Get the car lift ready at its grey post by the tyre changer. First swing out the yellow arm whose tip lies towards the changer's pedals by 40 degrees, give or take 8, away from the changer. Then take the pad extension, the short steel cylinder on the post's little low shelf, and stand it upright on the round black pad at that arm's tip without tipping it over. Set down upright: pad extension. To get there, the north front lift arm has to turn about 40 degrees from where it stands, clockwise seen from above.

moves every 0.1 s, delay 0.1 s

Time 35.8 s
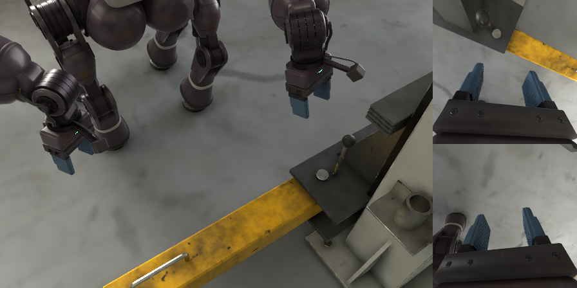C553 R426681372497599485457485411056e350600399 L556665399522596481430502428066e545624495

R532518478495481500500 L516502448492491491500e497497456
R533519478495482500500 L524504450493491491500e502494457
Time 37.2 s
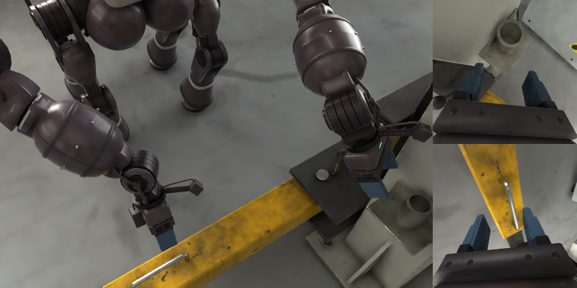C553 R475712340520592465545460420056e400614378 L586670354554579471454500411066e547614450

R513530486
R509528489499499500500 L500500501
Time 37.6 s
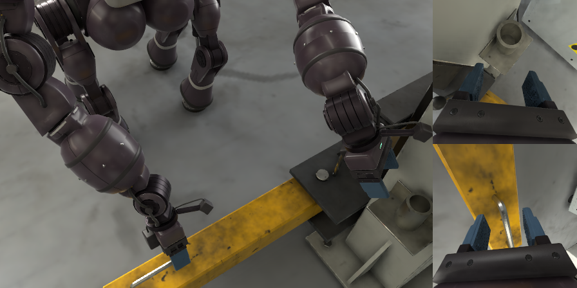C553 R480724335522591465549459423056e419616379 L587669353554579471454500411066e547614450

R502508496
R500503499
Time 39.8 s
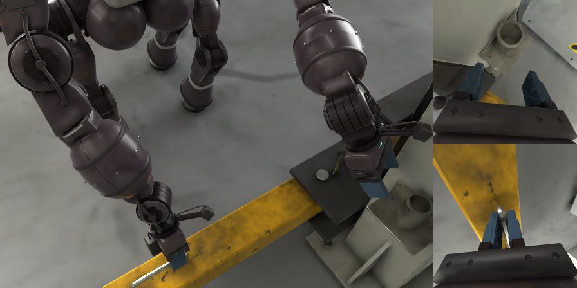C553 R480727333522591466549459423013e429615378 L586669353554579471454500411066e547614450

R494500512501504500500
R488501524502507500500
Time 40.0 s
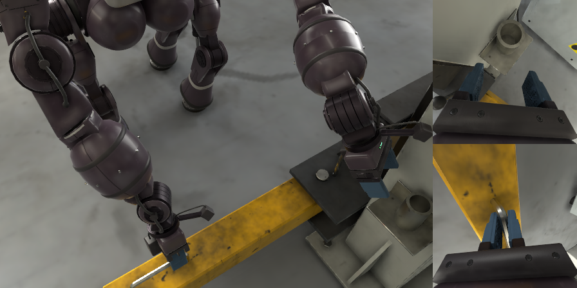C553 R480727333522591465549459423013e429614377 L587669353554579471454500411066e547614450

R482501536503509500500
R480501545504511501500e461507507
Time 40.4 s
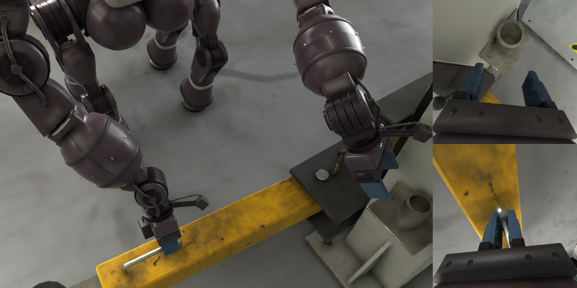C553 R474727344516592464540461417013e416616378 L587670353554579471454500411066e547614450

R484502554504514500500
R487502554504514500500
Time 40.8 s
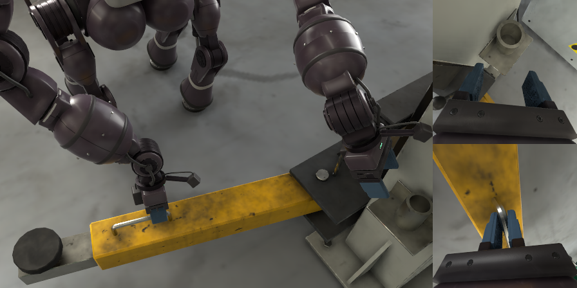C553 R466727364508594466524465409013e404619386 L587669353554579471454500411066e547614450

R495502556505513500500e491509526
R498502554505513499500e494509525
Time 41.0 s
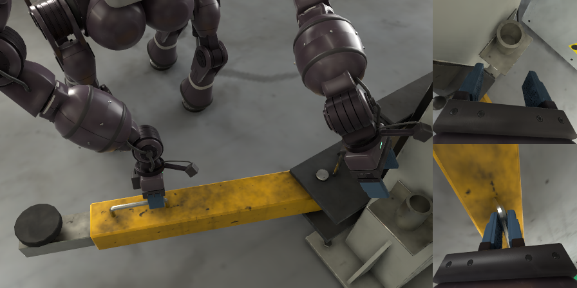C553 R464727374504595468516468407013e401621391 L587669353554579471454500411066e547614450

R500502550505512499500
R502502543504510499500
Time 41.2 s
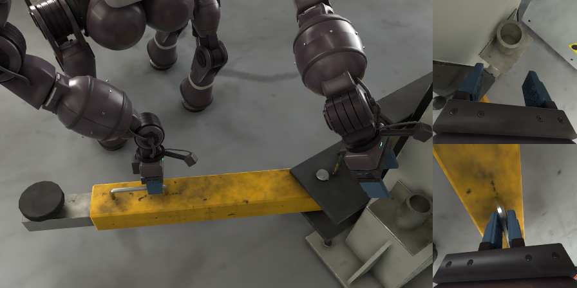C553 R463727384502595470507470405013e399623396 L586669353554579471454500411066e547614450

R504502535503508499500
R504502526503506499500
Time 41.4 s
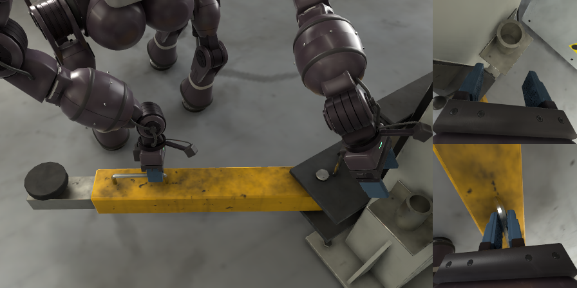C553 R462727391500596472501472404013e398624401 L586670354554579471454500411066e547614450

R504502519502504499500e505502505
R504502511501503499500e505501500
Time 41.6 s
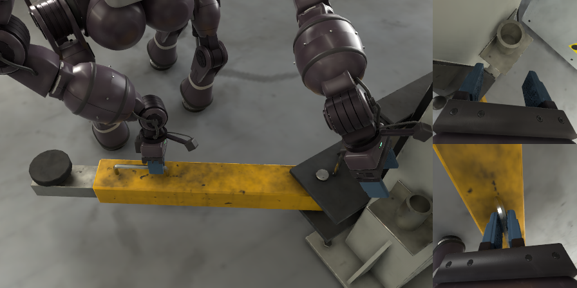C553 R462727398499597474496474404013e398625404 L586669354554579471454500411066e547614450

hold
R503501502
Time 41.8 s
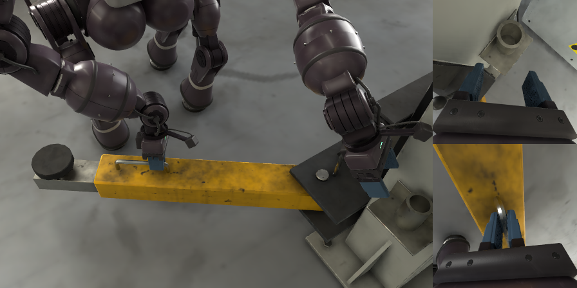C553 R463727401498597475494474404013e399625404 L587669353554579471454500411066e547614450

hold
R503501501501500500522 L500500500500500500494
L505504496
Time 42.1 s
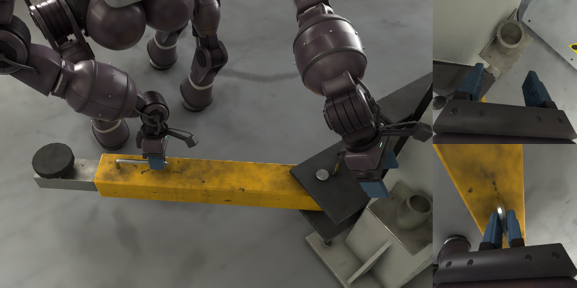C553 R463727401498597475493475404013e399625404 L586669354554579471454500411066e547614450

L513510490500500499500
L519515486500501499500
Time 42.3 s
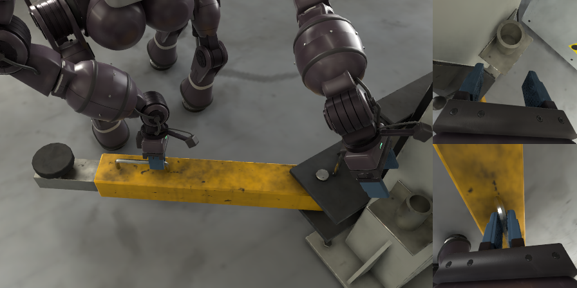C553 R463727401498597475494475403017e399625404 L587670353554579471454500411060e547614450

L522517485499501499500
L521515486499501499500
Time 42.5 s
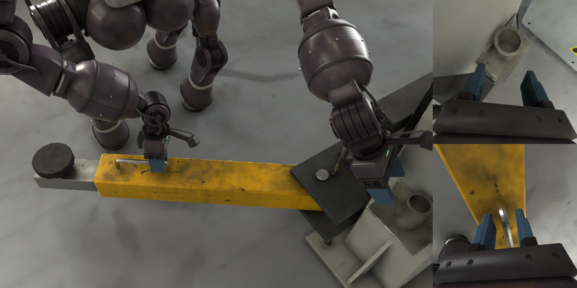C553 R463727401498597475494475403035e399626404 L590672351555578471454500411060e548611445

L517512489
L512509492
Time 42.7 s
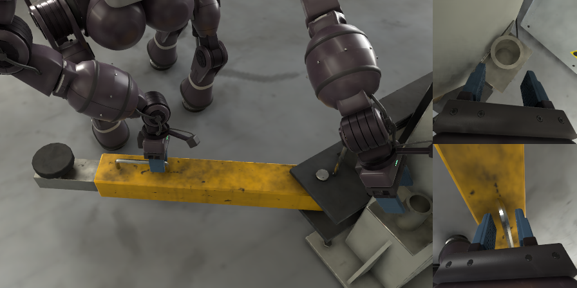C553 R463727401498597475493475403035e399626404 L595676348555578470453500412060e548606438

L509507494
L507505497
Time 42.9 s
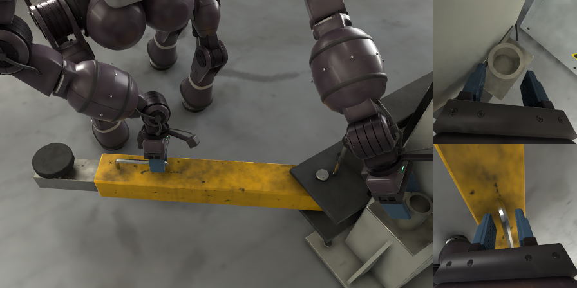C553 R463727401498597475493475403035e399626404 L598678346555578470453500412060e548601432

hold
L505502501
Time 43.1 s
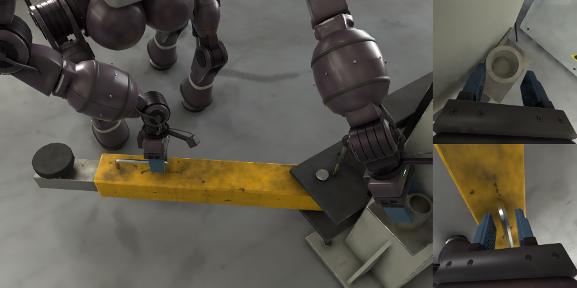C553 R463727401498597475493475403035e399625404 L599679344555578470453500412060e547598427

hold
hold
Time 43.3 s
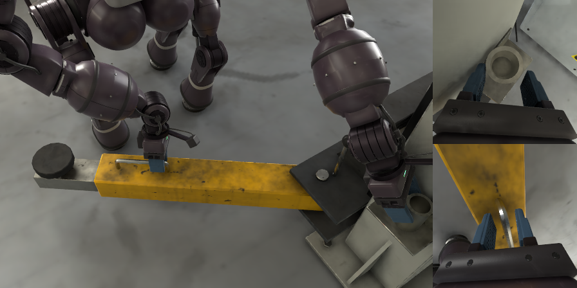C553 R463727401498597475493475403035e399626404 L599679344556578470453500412060e547597427

L504502501500501500460
L504502501500501500460
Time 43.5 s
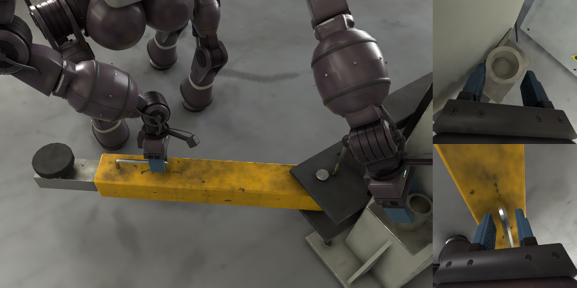C553 R463727401498597475493475403035e399626404 L599679344556578471453500412060e547597427

L504502500500501501460
hold
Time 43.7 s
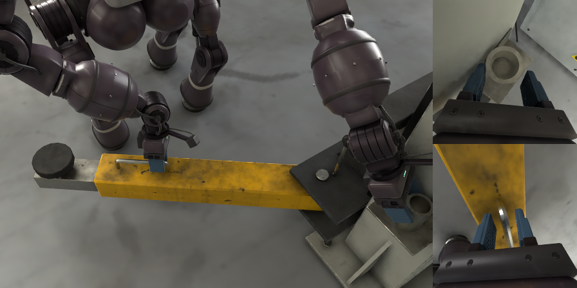C553 R463727401498597475493475403035e399626404 L599679344556578471453500412060e547597426

hold
L500502501500500500490
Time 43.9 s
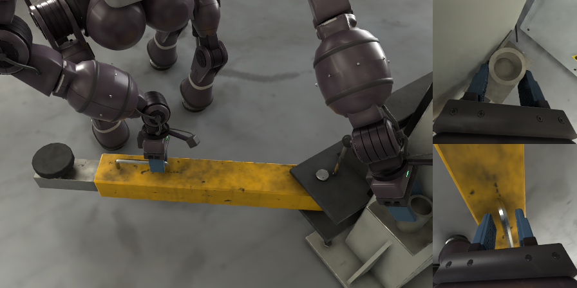C553 R463727401498597475493475403035e399625404 L600679344555578470452500412051e547596425

L500502500500500500490
L500502500500500500490
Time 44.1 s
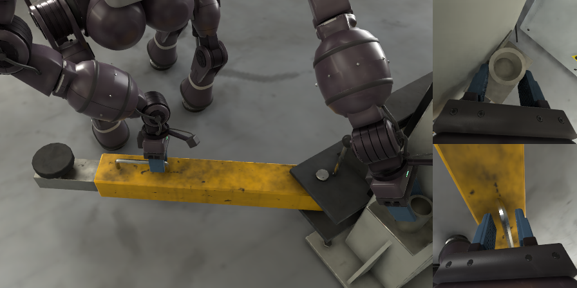C553 R463727401498597475493475403035e399625404 L600679344555578470452500412051e547595425

hold
L500502501
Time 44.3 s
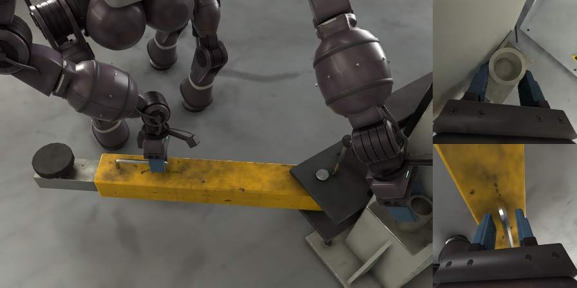C553 R463727401498597475493475403035e399625404 L600679344556578470452500412051e547595424

hold
hold
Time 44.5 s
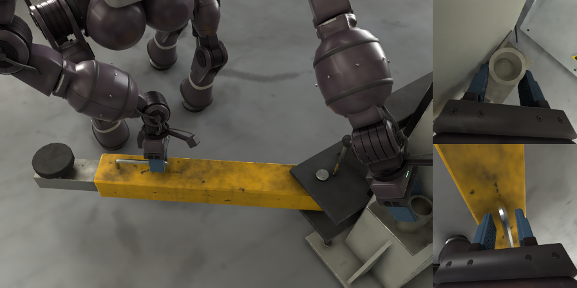C553 R463727401498597475493475403035e399626404 L600679344556577470452500412051e547595424

L497499501
L493495503
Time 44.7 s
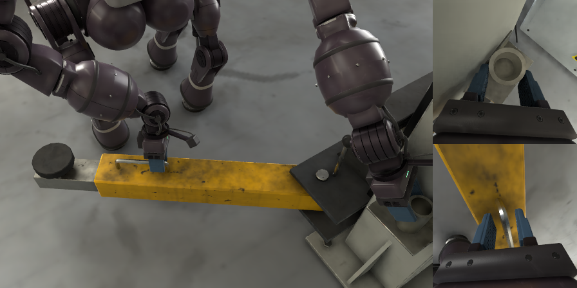C553 R463727401498597475493475403035e399626404 L600679344556578470452500412051e547595425

L489494506
R500500500 L488494507
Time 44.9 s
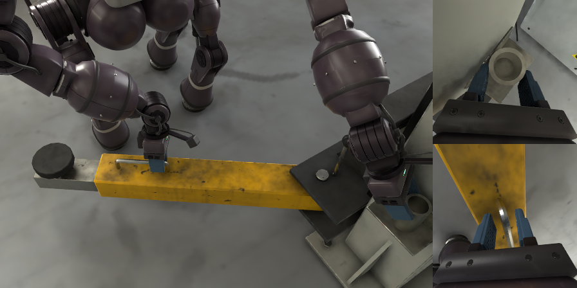C553 R463727401498597476493475403035e399626404 L599679345555578470453500412051e548599429

L488497508
L488499509
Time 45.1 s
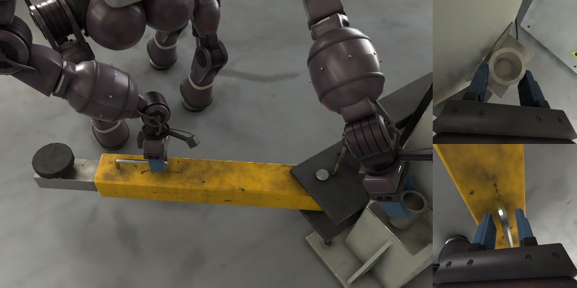C553 R463727401498597475493475403035e399626404 L596678347555578470452500412051e548604435

L490502507
L494504504
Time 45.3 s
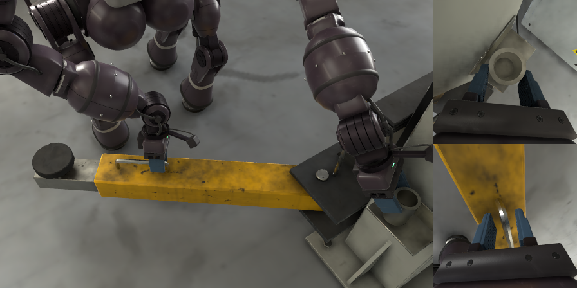C553 R463727401498597475493475403035e399626404 L594678348555578470452500412051e547607438

L497504502
L499501501
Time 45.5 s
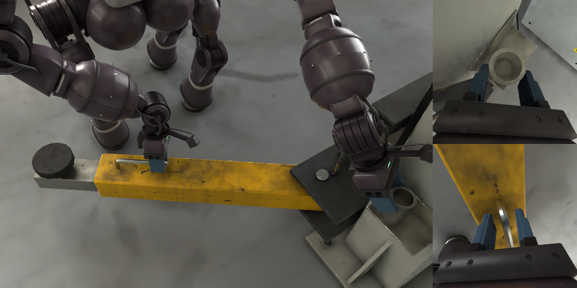C553 R463727401498597475493475403035e399626404 L593679349555578470452500412051e547608440

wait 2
R500500500 L500502501500500500511
hold
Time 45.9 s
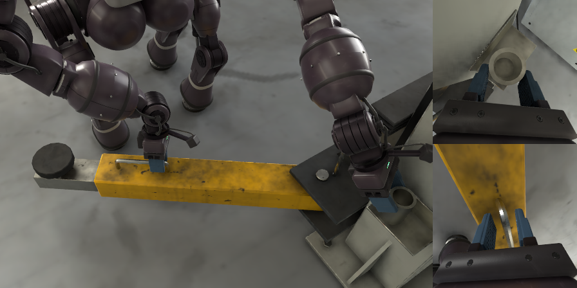C553 R463727401498597475493475403035e399626404 L593679349555578470452500412051e546608440

hold
hold
hold
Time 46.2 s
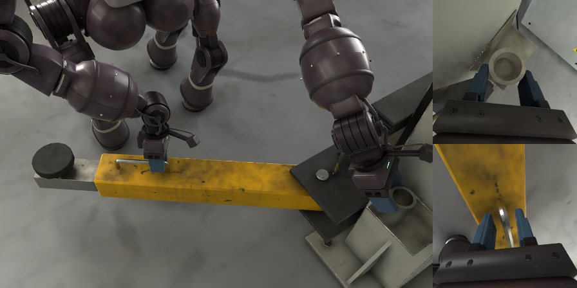C553 R463727401498597475493475403035e399626404 L593679349556578470452500412051e546608440

hold
L500500499500500501500
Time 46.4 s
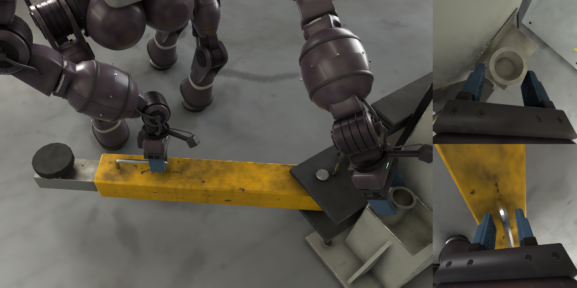C553 R463727401498597476493475403035e399626404 L593680349555578470452500412062e546608440

L502501499501498502500
L503501498501497502500
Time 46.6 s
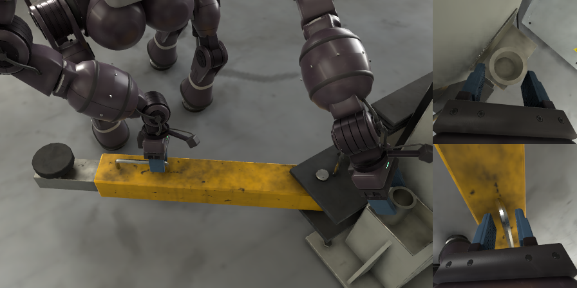C553 R463727401498597475493475403035e399626404 L593680349555578470452500412062e546608440

L504501498501496503500
L504502498502495503500
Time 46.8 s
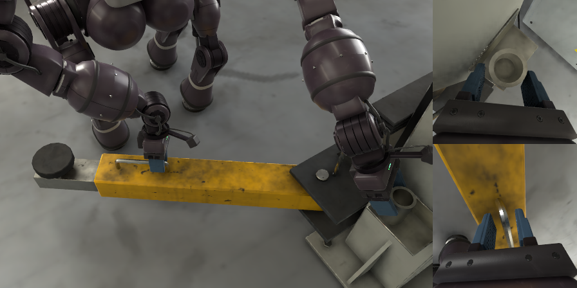C553 R463727401498597475493475403035e399626404 L593680349555579472454500411062e546606438

L504501498502496503500
L502500498501497503500
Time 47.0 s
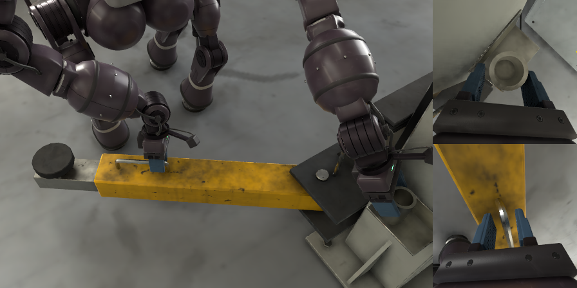C553 R463727401498597475493475403035e399626404 L594680349554580475457500410062e546604435

L501501500
L500500499500499500500
